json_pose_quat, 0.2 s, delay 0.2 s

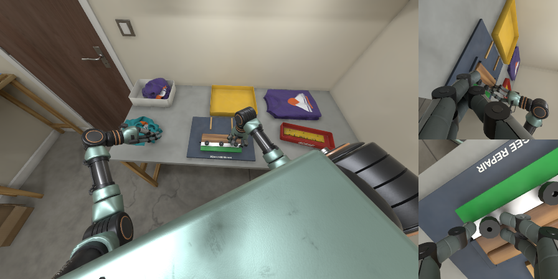R 419 -344 860, 0 0 -100, 83 55 0, 30, tips 0 -24 145, 12 23 146, -12 23 146. L 573 36 1008, 18 -85 -50, 10 -49 87, 0, tips 0 -26 140, 12 -19 155, -12 -18 155. Base. Camera 116 -30 1554, 48 -22 -85, -42 -91 0
{"right": {"position": [0.419, -0.344, 0.860], "rotation": [0.000, -0.472, -0.882, 0.000], "gripper": 0.030, "thumb": [0.000, -0.024, 0.145], "index": [0.012, 0.023, 0.146], "middle": [-0.012, 0.023, 0.146]}, "left": {"position": [0.573, 0.036, 1.008], "rotation": [0.498, 0.861, 0.090, 0.052], "gripper": 0.000, "thumb": [0.000, -0.026, 0.140], "index": [0.012, -0.019, 0.155], "middle": [-0.012, -0.018, 0.155]}, "base": [0.000, 0.000, 0.000]}

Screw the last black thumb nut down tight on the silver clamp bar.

{"right": {"position": [0.421, -0.345, 0.860], "rotation": [0.001, -0.031, -1.000, 0.000], "thumb": [0.000, -0.023, 0.145], "index": [0.012, 0.022, 0.146]}, "left": {"thumb": [0.000, -0.032, 0.135], "index": [0.012, -0.014, 0.154], "middle": [-0.012, -0.014, 0.153]}}
